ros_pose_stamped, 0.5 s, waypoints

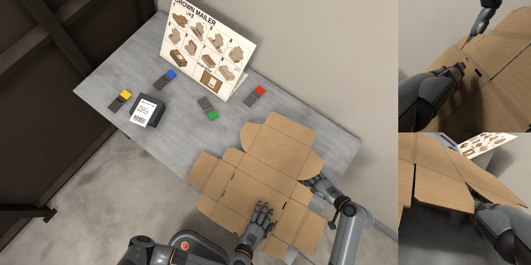R 686 -225 783, 11 17 -98, 53 82 20, 26, tips 58 103 74, 33 140 100, 6 150 105, -22 144 97. L 422 -76 796, 35 0 -94, -94 5 -35, 29, tips 59 -103 74, 33 -143 96, 6 -153 101, -22 -144 97. Base. Camera 360 163 1827, 28 14 -95, 49 -87 1
right_pose: {position: {x: 0.6861, y: -0.2245, z: 0.7832}, orientation: {x: 0.283, y: 0.954, z: 0.098, w: 0.030}}
right_gripper: {position: 0.0256}
right_thumb: {thumb_x: 0.0582, thumb_y: 0.1029, thumb_z: 0.0741}
right_index: {index_x: 0.0330, index_y: 0.1400, index_z: 0.1001}
right_middle: {middle_x: 0.0056, middle_y: 0.1500, middle_z: 0.1053}
right_ring: {ring_x: -0.0219, ring_y: 0.1442, ring_z: 0.0970}
left_pose: {position: {x: 0.4217, y: -0.0764, z: 0.7956}, orientation: {x: -0.679, y: 0.713, z: -0.122, w: 0.127}}
left_gripper: {position: 0.0285}
left_thumb: {thumb_x: 0.0588, thumb_y: -0.1029, thumb_z: 0.0736}
left_index: {index_x: 0.0334, index_y: -0.1430, index_z: 0.0962}
left_middle: {middle_x: 0.0056, middle_y: -0.1529, middle_z: 0.1014}
left_ring: {ring_x: -0.0219, ring_y: -0.1445, ring_z: 0.0970}
base: {forward: 0.0000, left: 0.0000, turn_left: 0.000}

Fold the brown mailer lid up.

right_pose: {position: {x: 0.6858, y: -0.2238, z: 0.7840}, orientation: {x: 0.282, y: 0.954, z: 0.099, w: 0.030}}
right_gripper: {position: 0.0257}
right_thumb: {thumb_x: 0.0572, thumb_y: 0.1039, thumb_z: 0.0741}
right_index: {index_x: 0.0329, index_y: 0.1429, index_z: 0.0957}
right_middle: {middle_x: 0.0056, middle_y: 0.1529, middle_z: 0.1013}
right_ring: {ring_x: -0.0221, ring_y: 0.1438, ring_z: 0.0971}
left_pose: {position: {x: 0.4213, y: -0.0816, z: 0.7612}, orientation: {x: -0.665, y: 0.728, z: -0.119, w: 0.117}}
left_gripper: {position: 0.0276}
left_thumb: {thumb_x: 0.0567, thumb_y: -0.1039, thumb_z: 0.0736}
left_index: {index_x: 0.0332, index_y: -0.1423, index_z: 0.0969}
left_middle: {middle_x: 0.0056, middle_y: -0.1527, middle_z: 0.1016}
left_ring: {ring_x: -0.0221, ring_y: -0.1444, ring_z: 0.0971}
